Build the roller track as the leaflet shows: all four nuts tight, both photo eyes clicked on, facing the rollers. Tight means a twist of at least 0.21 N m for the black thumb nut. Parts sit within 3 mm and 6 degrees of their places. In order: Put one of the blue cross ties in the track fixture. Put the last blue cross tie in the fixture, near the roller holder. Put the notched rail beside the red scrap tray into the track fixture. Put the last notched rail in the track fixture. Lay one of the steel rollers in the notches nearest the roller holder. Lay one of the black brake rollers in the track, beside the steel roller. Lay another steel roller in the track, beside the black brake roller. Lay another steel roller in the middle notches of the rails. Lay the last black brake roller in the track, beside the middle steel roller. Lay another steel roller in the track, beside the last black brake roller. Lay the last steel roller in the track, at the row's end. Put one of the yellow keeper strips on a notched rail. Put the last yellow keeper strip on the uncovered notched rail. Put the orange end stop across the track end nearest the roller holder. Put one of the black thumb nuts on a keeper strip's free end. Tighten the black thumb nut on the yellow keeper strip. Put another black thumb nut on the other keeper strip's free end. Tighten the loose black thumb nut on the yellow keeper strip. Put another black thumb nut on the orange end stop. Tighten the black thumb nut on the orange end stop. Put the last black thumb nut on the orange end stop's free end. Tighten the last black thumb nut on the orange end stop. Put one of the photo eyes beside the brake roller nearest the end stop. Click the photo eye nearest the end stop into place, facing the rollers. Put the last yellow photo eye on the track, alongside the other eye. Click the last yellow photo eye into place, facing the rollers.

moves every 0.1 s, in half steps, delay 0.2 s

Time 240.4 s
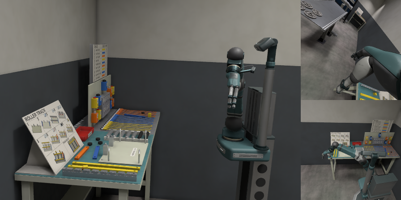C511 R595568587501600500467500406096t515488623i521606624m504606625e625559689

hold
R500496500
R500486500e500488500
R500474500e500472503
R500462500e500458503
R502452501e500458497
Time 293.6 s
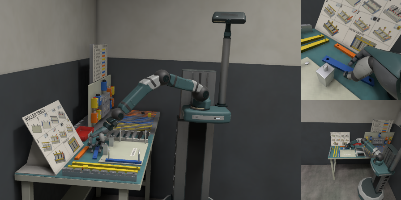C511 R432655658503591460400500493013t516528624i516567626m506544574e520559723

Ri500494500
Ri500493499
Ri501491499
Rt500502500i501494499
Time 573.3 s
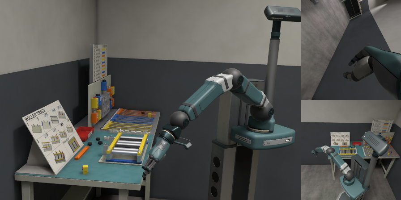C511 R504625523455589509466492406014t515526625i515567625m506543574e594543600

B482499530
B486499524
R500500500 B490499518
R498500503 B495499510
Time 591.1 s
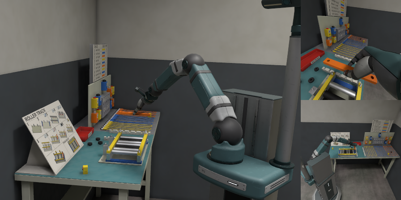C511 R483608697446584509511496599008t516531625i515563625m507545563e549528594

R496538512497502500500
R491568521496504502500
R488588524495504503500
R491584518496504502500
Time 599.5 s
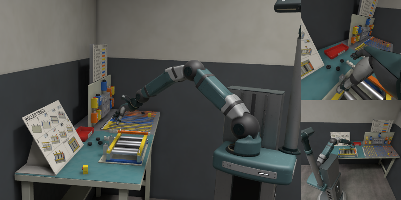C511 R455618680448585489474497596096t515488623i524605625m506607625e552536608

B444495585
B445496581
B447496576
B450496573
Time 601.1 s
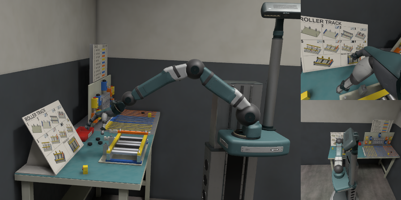C511 R435618632464585462424497565096t515488623i524605625m506607625e555536628

B447499511
B440499513
B434499515
B430499516
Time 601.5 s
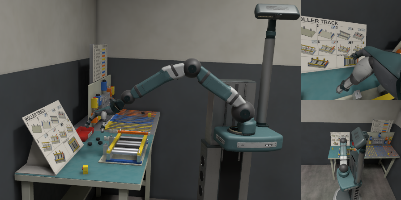C511 R432618642465585460422497562096t515488623i524605625m506607625e553536642

B428499517
B428499518
B430499518
B434499517
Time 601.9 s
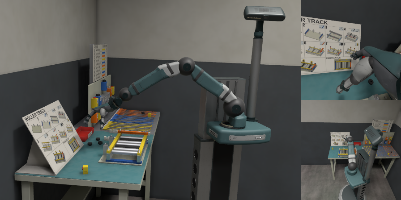C511 R428618660467585458418497558096t515488623i524605625m506607625e549536666

B440500515
B447500513
B457500512
B467500510
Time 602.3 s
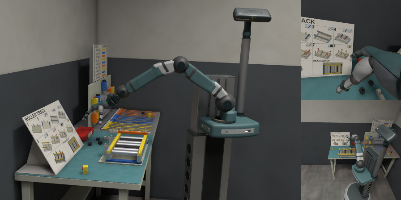C511 R423618676470585456415497553096t515488623i524605625m506607625e543536689

B477500506
R501500498 B488500503
hold
hold
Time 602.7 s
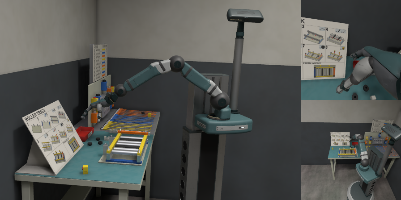C511 R419618686471585456414497551096t515488623i524605625m506607625e539536702

hold
hold
hold
hold
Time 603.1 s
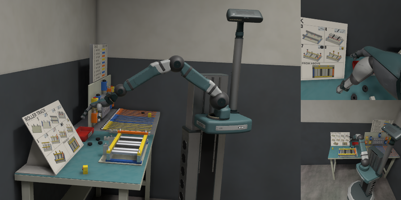C511 R419618686471585456414497551096t515488623i524605625m506607625e539536702

hold
hold
hold
R500500500506496499500t500506501i500496501m500496500
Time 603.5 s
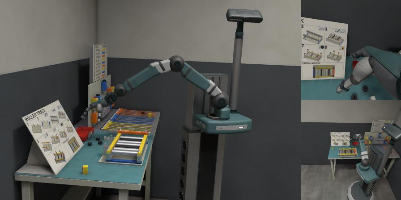C511 R419618686471585456414497551096t515488623i524605625m506607625e539536702

R498502499511490499500t500517501i500487501m500488500
R498504499520482498500t500516501m500488500
R497506498525476497500t500513500i500493499m500488500
R497506498528474497500t500513500i500492499m500488500
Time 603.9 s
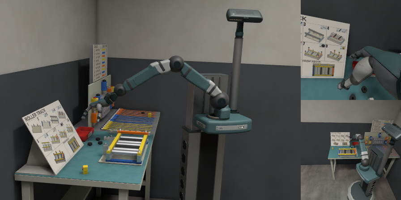C511 R419618686473587459412495547083t515499624i524595627m506598625e539536702

R497506498528472497500t500514500i500490500m500488500
R497506498528472497500t500512500i500489500m500488500
R497506498528470497500t500504500i500488500m500488500
R497506498528470497500t500502500i500495500m500495500
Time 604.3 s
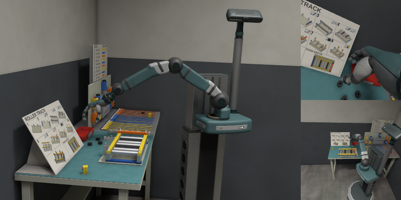C511 R419620686482594473404490528053t515516624i524584626m506583625e537538702

R498508496528470497500t500502500i500494500m500495500
R498508496528470497500i500498500m500499500
R498508499528470497500i500497500m500498500
R498506499528470497500t501505499i500497499m500497499
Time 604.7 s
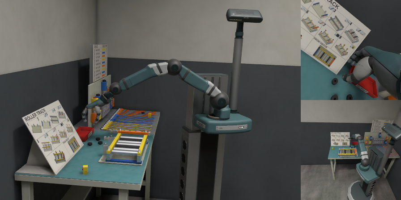C511 R419622686488599489401488505040t515520624i524575626m506574625e536541701

R500508497527470498500t500501500i500499500m500499500
R498508496527470498500t500499500
R500508497525468497500
R500512497525470497500
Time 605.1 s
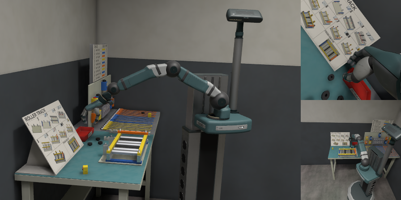C511 R418623686490599507402491481035t515522624i524572625m506573625e534543700

R500520497522472498500
R500544497517478498500
R500568497511486499500
R500574500
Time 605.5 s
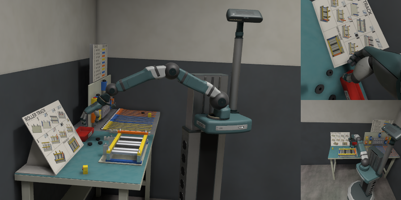C511 R418627687489597521408498460038t515521624i524573626m506573625e533546699

R500558500
R502530501
hold
hold
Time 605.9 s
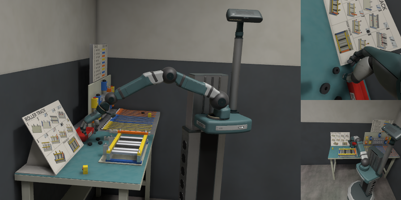C511 R418640687489596524410500457038t515521624i524573626m506573625e529552698

hold
hold
R498530499
R498560499
R500572497
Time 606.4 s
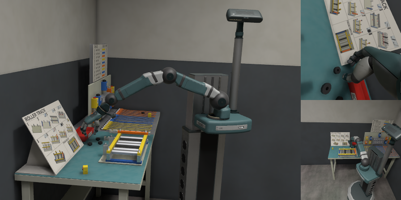C511 R418640687488596524410500457038t515521624i524573626m506573625e529553698

R500558500
R503538500
R500522500
R498510499
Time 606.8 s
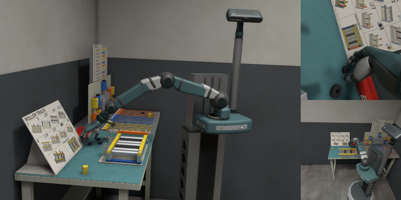C511 R418653687489596524410500457038t515521624i524573626m506573625e527560698

R500504500
hold
hold
hold
Rt500504500i500494500m500495500
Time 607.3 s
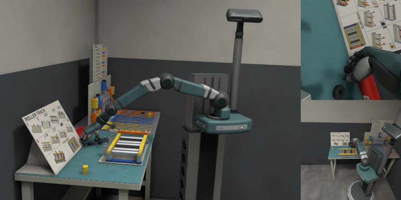C511 R418655686488596524410500457038t515521624i524573626m506573625e526561698

hold
Rt500504500m500495500
Rt500504500i500493499m500495500
Ri500493499m500495500
Rt500503500i500494500m500495500
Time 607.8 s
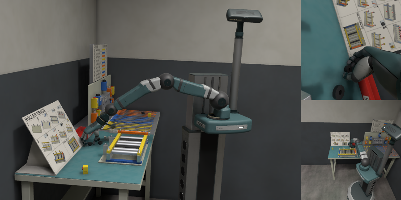C511 R418655686488596524410500457029t515525624i524568626m506567625e526561698

Rt500504500i500495500m500498500
Rt500499500i500495500m500501500
Ri500493500
Rt500503499i500498499m500497499
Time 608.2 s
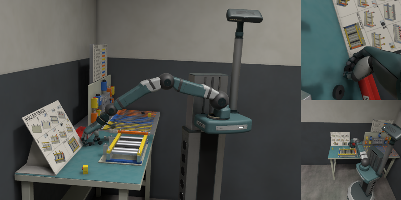C511 R418655686488596524410500457022t515527625i524563626m506564626e526561698

Rt501509498i499497498m500495498
Rt501513497i499496498m500494498
hold
hold
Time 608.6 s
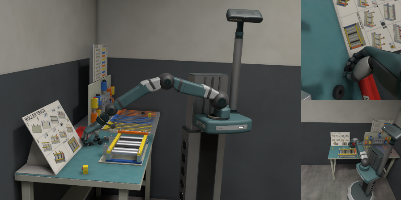C511 R418655686488596524410500457020t515527624i524561625m506563625e526561698

Ri499495498
hold
R500498500
R500492500
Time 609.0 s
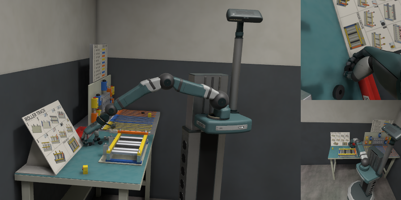C511 R418655686488596524410500457020t515528624i524561625m506563625e526561698

R500478500t500507499i499497500m500496499
R500458500
R500432500
R500406500
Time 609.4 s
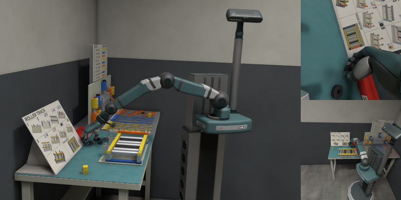C511 R418652686488596524410500457020t515528624i524561626m507563625e526560698

R505398494500498500500
R512404482500496500500
R524426460501494498500
R536452439501490498500
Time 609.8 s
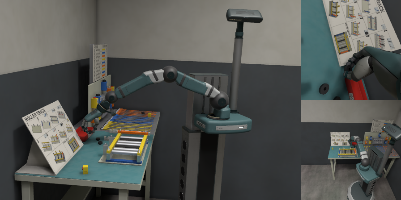C511 R419634685488596524410499456020t515527624i523561626m507563625e530551698

R547474419500486500500
R555490406500484500500
R560496399498484499500
R562500396498482499500
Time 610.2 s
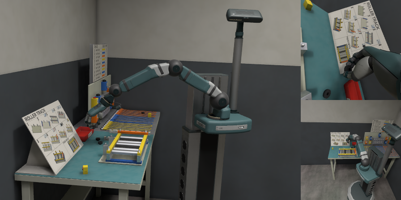C511 R426625672486596523414499449020t515527624i523561626m507563625e536541694

R561500395500482500500
R561500395500482500500
R561500395498482499500
R562498393498482499500
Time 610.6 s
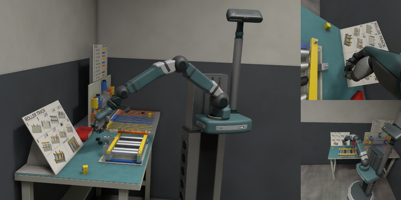C511 R439625652483596521421499439020t515527624i523561626m507563625e543535687

R559506401501482498500
R552516413500484500500
R537528438500488500500
R519538467
